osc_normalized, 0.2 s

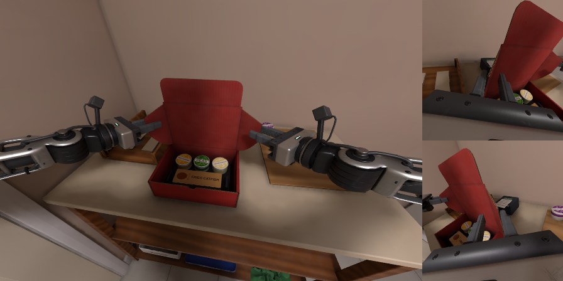R 481 -63 210, 71 69 -18, 70 -72 0, 34. L 485 267 204, 86 -47 -17, -48 -88 0, 26. Base. Head 10 38. Camera 125 15 442, 78 14 -61, 17 -98 0

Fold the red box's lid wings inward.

[0.000, 0.000, 0.000, 0.000, 0.000, 0.000, 0.38, 0.000, 0.000, 0.000, 0.000, 0.000, 0.000, 0.53, 0.000, 0.000, 0.000, 0.000, 0.000]
